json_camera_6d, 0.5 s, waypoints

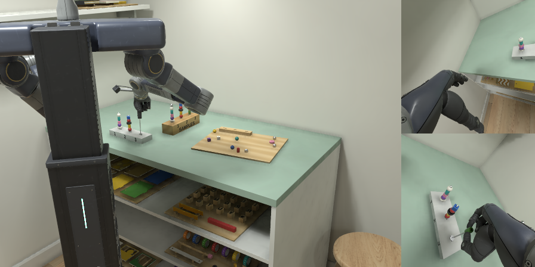R -280 -72 1803, 2 92 39, -15 -38 91, 2, tips 18 34 106, 19 57 108, 7 45 65, -10 41 58, -22 41 53. L -630 -125 1661, 2 93 36, 17 35 -92, 96, tips 15 12 123, 21 -106 124, 4 -106 125, -13 -107 122, -28 -104 102. Base. Camera 683, -2 -93 -36
{"right": {"position": [-0.280, -0.072, 1.803], "rotation": [-0.988, 0.079, -0.134, -0.154, -0.380, 0.912], "gripper": 0.002, "thumb": [0.018, 0.034, 0.106], "index": [0.019, 0.057, 0.108], "middle": [0.007, 0.045, 0.065], "ring": [-0.010, 0.041, 0.058], "little": [-0.022, 0.041, 0.053]}, "left": {"position": [-0.630, -0.125, 1.661], "rotation": [0.986, -0.079, 0.149, 0.167, 0.348, -0.922], "gripper": 0.096, "thumb": [0.015, 0.012, 0.123], "index": [0.021, -0.106, 0.124], "middle": [0.004, -0.106, 0.125], "ring": [-0.013, -0.107, 0.122], "little": [-0.028, -0.104, 0.102]}, "base": [0.000, 0.000, 0.000]}

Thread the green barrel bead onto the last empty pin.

{"right": {"position": [-0.281, -0.048, 1.810], "rotation": [-0.988, 0.079, -0.134, -0.154, -0.380, 0.912], "gripper": 0.000, "thumb": [0.018, 0.037, 0.105], "index": [0.018, 0.054, 0.106], "middle": [0.007, 0.045, 0.065], "ring": [-0.011, 0.042, 0.057], "little": [-0.021, 0.040, 0.053]}, "left": {"position": [-0.630, -0.125, 1.661], "rotation": [0.986, -0.080, 0.148, 0.167, 0.349, -0.922], "gripper": 0.096, "thumb": [0.015, 0.012, 0.123], "index": [0.021, -0.106, 0.124], "middle": [0.004, -0.106, 0.125], "ring": [-0.013, -0.107, 0.122], "little": [-0.028, -0.104, 0.102]}, "base": [0.000, 0.000, 0.000]}
